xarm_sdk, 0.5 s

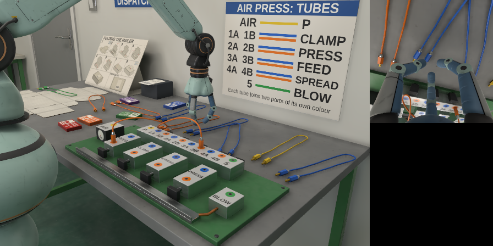R 506 -244 47, 0 0 -100, -37 -93 0, 27, tips 0 -21 147, 19 11 146, -19 11 146. Base. Camera -382 -778 406, 78 52 -34, 55 -83 0
arm.set_servo_cartesian([505.5, -244.3, 47.2, 179.9, 0.1, -21.7])
arm.set_gripper_position(159)
arm.move_thumb(0.0, -20.9, 147.0)
arm.move_index(18.7, 10.9, 146.4)
arm.move_middle(-18.5, 10.9, 146.5)
base.move(0.0, 0.0, 0.0)

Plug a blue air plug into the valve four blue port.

arm.set_servo_cartesian([505.2, -240.5, 26.6, 179.9, 0.1, -21.0])
arm.move_index(19.2, 10.9, 147.1)
arm.move_middle(-18.3, 10.8, 146.4)
base.move(-0.1, -0.1, 0.0)
